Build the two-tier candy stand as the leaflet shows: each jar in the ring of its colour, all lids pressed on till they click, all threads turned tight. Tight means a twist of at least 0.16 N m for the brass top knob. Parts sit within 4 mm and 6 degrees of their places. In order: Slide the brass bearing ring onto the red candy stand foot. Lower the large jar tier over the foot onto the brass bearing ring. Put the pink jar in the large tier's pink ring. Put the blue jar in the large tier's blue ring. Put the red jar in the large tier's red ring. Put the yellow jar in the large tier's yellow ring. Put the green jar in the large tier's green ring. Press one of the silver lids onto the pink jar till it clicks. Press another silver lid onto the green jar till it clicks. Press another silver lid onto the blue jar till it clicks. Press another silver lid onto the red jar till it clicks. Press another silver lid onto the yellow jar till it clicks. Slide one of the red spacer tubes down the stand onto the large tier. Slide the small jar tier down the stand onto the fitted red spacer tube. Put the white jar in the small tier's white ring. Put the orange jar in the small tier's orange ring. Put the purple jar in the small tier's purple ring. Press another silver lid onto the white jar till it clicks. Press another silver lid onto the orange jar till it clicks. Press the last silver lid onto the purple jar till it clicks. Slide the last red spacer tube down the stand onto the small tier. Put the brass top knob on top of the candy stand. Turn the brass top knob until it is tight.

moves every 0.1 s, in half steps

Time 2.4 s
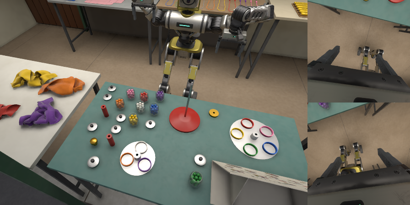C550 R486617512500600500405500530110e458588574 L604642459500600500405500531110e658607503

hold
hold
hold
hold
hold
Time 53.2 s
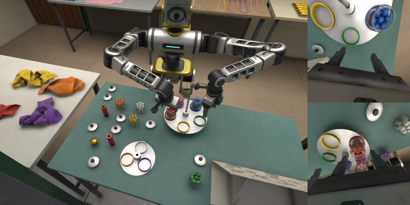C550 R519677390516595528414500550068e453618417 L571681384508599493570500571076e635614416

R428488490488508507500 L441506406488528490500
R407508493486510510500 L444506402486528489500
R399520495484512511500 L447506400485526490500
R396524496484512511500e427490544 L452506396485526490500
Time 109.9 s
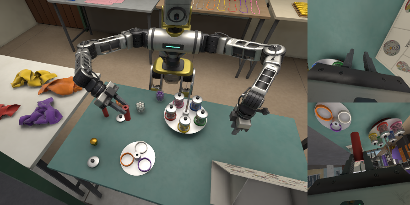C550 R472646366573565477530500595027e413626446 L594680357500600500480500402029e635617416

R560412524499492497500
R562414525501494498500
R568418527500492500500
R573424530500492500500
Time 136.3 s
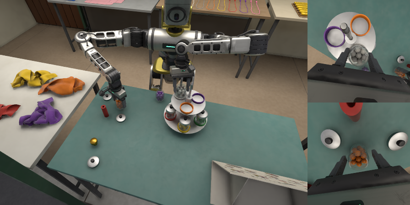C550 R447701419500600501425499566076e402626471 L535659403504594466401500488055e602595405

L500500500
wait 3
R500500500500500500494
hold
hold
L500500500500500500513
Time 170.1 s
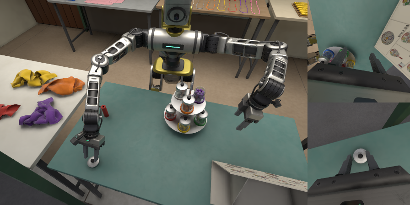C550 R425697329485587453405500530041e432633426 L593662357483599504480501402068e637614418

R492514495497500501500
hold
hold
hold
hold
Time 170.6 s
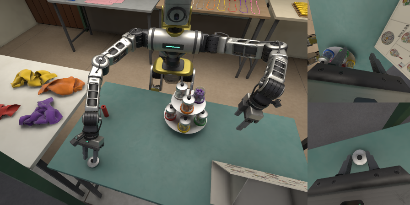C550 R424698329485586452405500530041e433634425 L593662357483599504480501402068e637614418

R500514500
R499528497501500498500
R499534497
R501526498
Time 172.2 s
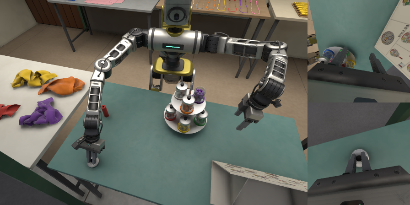C550 R424705328486587452404500529016e435639424 L593662357483599504480501402068e637614418

R500480500e491502506
R500456500
R498428499500498500500
R503404499500494500500
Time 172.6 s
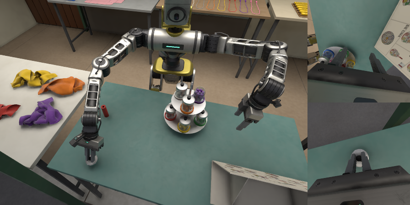C550 R424696328486587452404500529016e433636426 L593662357483599504480501402068e637614418

R506390502500494500500
R512388503500494500500
R526392507500494500500
R544398513500492500500
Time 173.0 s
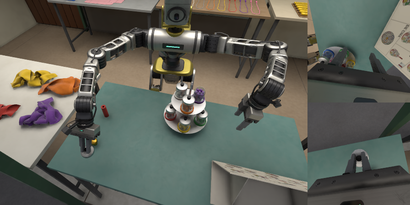C550 R427672329488587451403500524016e430624428 L593662357483599504480501402068e637614418

R564412519500492500500
R580428523502494501500
R594446527502494501500
R602462529501494498500
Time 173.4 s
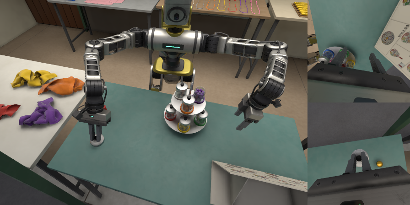C550 R444656334490587451402499519016e430615430 L593662357483599504480501402068e637614418

R606476532501494498500e513468501
R610484532500492500500
R612486533500492500500
R609486534501494498500
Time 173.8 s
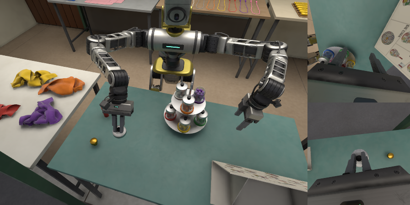C550 R467652341492587451401500514016e434609429 L593662357483599504480501402068e637614418

R609486534501494498500
R610486532500492500500
R610486532500492500500
R610486532500494500500
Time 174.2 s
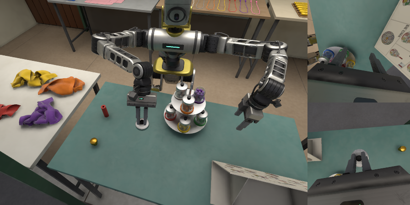C550 R491649348495587450400500509016e442605426 L593662357483599504480501402068e637614418

R608486531500494500500
R607486533501494498500
R609486534501492498500
R609486534500492500500
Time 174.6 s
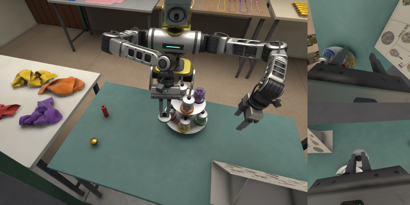C550 R514646355498587451400500505016e455602422 L593662357483599504480501402068e637614418

R610486532500494500500
R610484532500494500500
R609486534498492499500
R608486535498492499500
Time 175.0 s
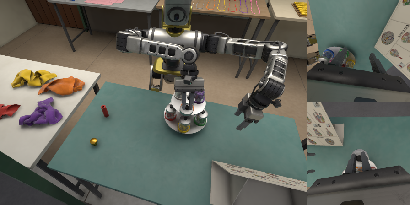C550 R538643362500587450400500500016e473599420 L593662357483599504480501402068e637614418

R605486540500494500500
R603488547500494500500
R597492557500492500500
R583494567500494500500
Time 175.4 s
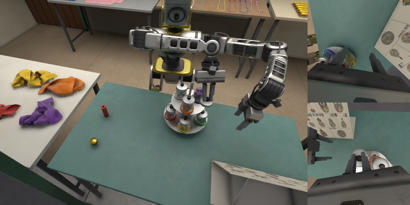C550 R560640372502587450400500495016e491598423 L593662357483599504480501402068e637614418

R547496582499494497500e521476518
R507498590499494497500
R467500581500494500500
R449504565502494501500
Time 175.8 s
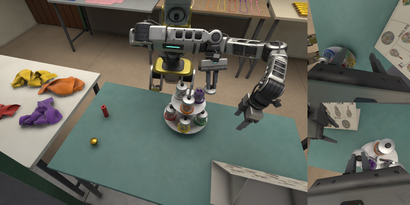C550 R564640389505586450400500490016e489592426 L593662357483599504480501402068e637614418

R453512544
R469516526
R486512510
hold
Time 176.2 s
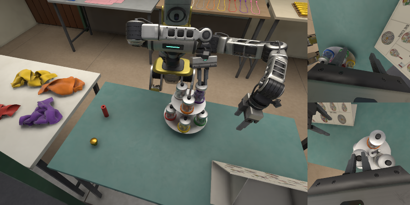C550 R557642396506587450401500489016e482591425 L593662357483599504480501402068e637614418

R497500501500498500500
hold
hold
hold
hold
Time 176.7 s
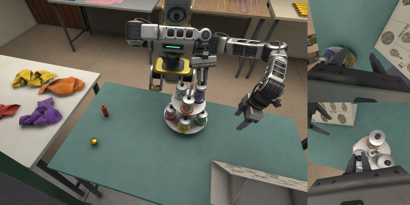C550 R557642396506587450401500488016e481591425 L593662357483599504480501402068e637614418

R501512498
R501524498
R500528500
R500526500
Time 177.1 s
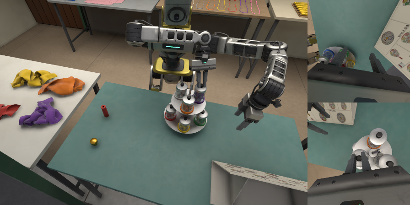C550 R557646396506587450401500488016e482592424 L593662357483599504480501402068e637614418

R500524500
R500522500
R500524500
R498530499
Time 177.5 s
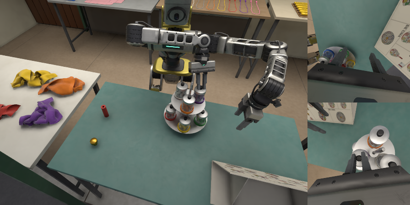C550 R557649396507586449401501488016e482593424 L593662357483599504480501402068e637614418

R498528499
R498526499
R498514499
R497502498
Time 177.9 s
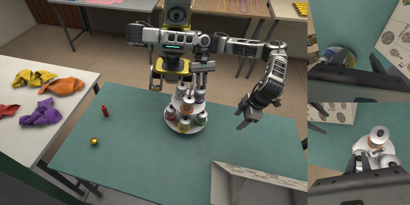C550 R557649396506586449401500488016e482593424 L593662357483599504480501402068e637614418

R497500498
R498500499
hold
hold
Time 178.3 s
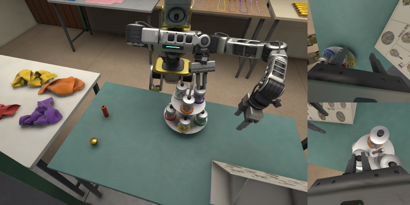C550 R557649396506587450401500488016e482594424 L593662357483599504480501402068e637614418

R500500500502502501513
hold
hold
hold
R499498502
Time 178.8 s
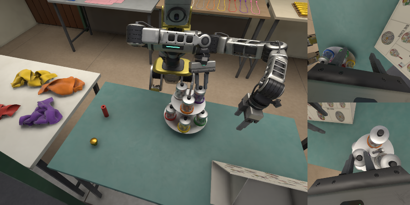C550 R557649396506587451401500489029e482594424 L593662357483599504480501402068e637614418

R497484508
R498466515
R497446524
R491438530
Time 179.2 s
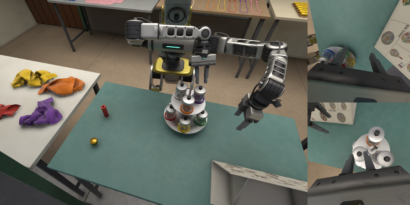C550 R556640400506587451401500489029e481590426 L593662357483599504480501402068e637614418

R463458531504500500500
R432490528508502503500
R408514522511504502500
R397528520512506500500
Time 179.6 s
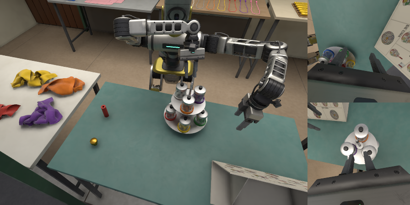C550 R541638405504590456400500490029e469588427 L593662357483599504480501402068e637614418

R394534521512506500500
R396536519512506503523e403520512
R397538517512506503500e403524519
R395538516513504501500e401532525
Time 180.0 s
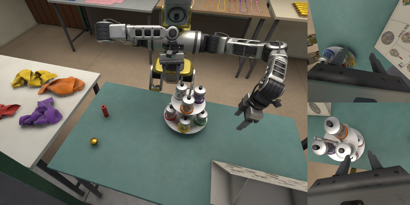C550 R519646410502593463400500494052e448593429 L593662357483598504480501402068e637614418

R394538513513504501500
R395538512512506503500
R396538507511506502500
R396536503512506500500
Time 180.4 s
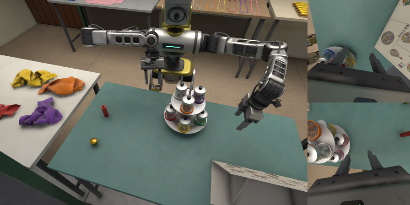C550 R496654412501596472400500498052e427603438 L593662357483598504480501402068e637614418

R394538499513506501500
R396538496513504501500e430546569
R397536491512504500500
R397534487511506502500
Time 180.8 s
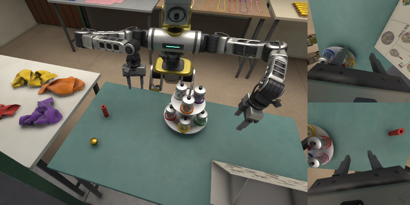C550 R473662411500598481400500502052e411614453 L593662357483599504480501402068e637614418

R398536482511506502500
R397536479512506500500
R398538478512506500500
R400538479512504500500
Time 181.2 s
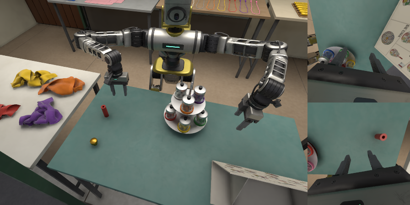C550 R451670407500599489400500506052e404622465 L593662357483599504480501402068e637614418

R401540480512504500500
R404544479511504502500e492510523
R415546481509504501500
R430544484509504501500
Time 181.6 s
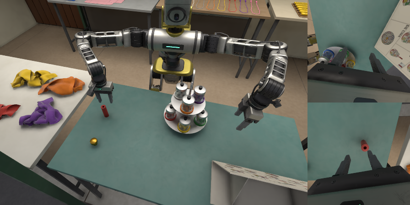C550 R432680403500600498400500509052e402625470 L593662357483599504480501402068e637614418

R456540491507504500500
R479532496
R494518498
hold
